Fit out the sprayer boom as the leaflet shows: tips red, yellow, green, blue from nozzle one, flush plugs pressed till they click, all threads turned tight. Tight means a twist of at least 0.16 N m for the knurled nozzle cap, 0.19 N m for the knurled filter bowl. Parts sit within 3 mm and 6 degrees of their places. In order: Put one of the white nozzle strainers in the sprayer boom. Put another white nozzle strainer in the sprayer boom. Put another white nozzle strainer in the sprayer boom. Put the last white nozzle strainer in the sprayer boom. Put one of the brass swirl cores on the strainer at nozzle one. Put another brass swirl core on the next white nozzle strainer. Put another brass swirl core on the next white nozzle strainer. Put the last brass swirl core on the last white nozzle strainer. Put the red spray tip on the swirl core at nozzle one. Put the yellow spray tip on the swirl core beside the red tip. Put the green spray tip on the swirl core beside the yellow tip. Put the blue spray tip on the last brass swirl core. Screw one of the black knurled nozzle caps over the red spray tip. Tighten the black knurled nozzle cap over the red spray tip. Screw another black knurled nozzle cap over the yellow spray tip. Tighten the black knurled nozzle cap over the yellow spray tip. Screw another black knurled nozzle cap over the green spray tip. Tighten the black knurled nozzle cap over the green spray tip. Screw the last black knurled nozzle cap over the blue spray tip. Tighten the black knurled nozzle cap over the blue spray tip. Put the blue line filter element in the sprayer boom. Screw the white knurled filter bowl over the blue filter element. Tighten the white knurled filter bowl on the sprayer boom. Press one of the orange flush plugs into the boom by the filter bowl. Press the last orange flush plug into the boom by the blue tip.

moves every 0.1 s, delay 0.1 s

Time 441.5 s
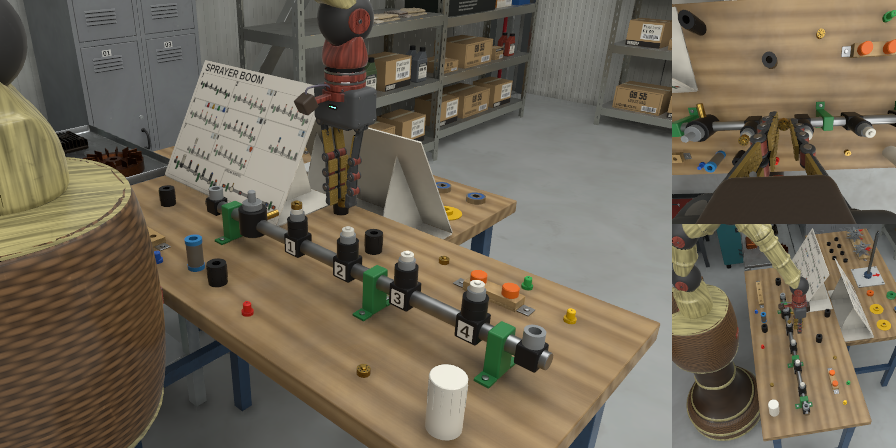C526 R504599480500600501572500430017e450446451

R504495469
R502501476
R501505484
R500508492
R499506497
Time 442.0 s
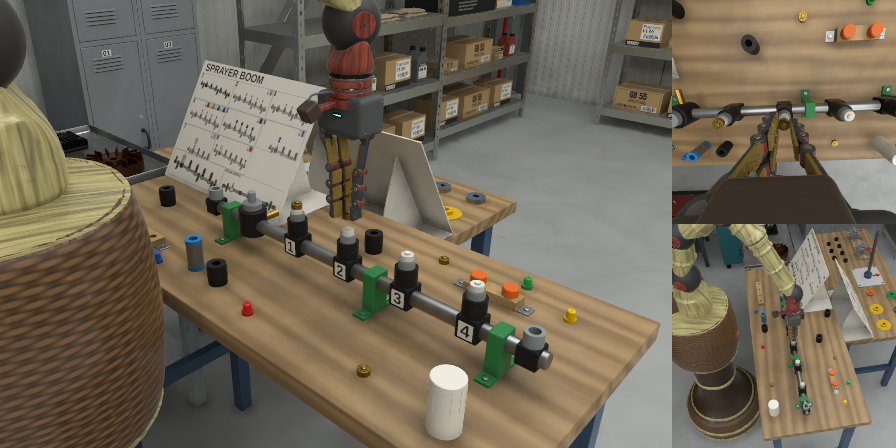C526 R505599468500600500572500430017e451444444

R499503500500500500500
hold
hold
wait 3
R499499500
hold
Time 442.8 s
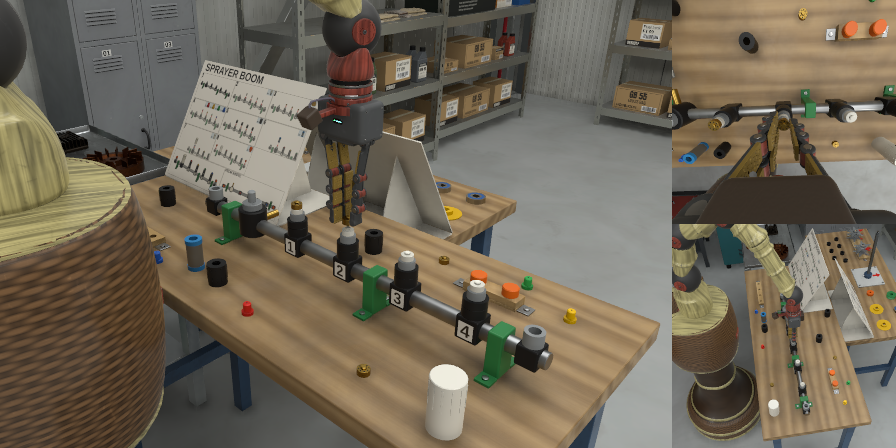C526 R505601468500600500572500430017e452445444

hold
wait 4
R499500499
R499501499
R499502499
R500502499
